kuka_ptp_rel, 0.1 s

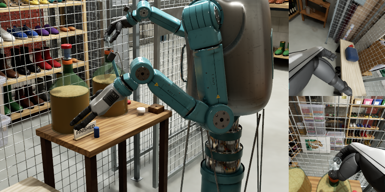R joints 45 48 -23 107 39 -71 79, 610 -297 378, 36 50 -79, 82 -58 0, 31, tips 15 23 124, 21 67 125, 4 69 125. L joints -8 2 37 144 18 -82 89, 385 409 292, 78 -33 -53, -11 -91 41, 96, tips 15 12 123, 21 -106 124, 4 -106 125. Torso joints 282. Base. Camera -132 1377 705, 30 -90 -32, -95 -32 0

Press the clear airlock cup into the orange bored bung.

R: PTP_REL {A1 -0.57, A2 -0.05, A3 -0.03, A4 -0.17, A5 -0.31, A6 0.63, A7 -0.01}
R: GRIP(15.6)
R: SET_thumb({thumb_x 0.5, thumb_y 0.8, thumb_z -1.0})
